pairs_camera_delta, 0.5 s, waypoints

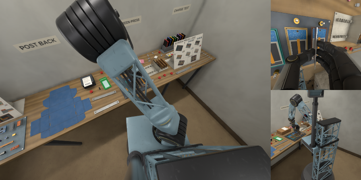R 17 -142 916, 37 30 88, 79 -60 -13, 0, tips 0 -12 175, 30 9 178, 0 9 178, -30 9 177. Base. Camera 804, 0 -53 -85

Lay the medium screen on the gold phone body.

position x=-25 y=+25 z=-7 rotation rx=-0.3 ry=+0.0 rz=+0.1 grip=+1 thumb thumb_x=+0 thumb_y=+11 thumb_z=-5 index index_x=+0 index_y=-6 index_z=-2 middle middle_x=+0 middle_y=-7 middle_z=-3 ring ring_x=+0 ring_y=-6 ring_z=-3 | base forward=+0 left=+0 turn_left=+0.0
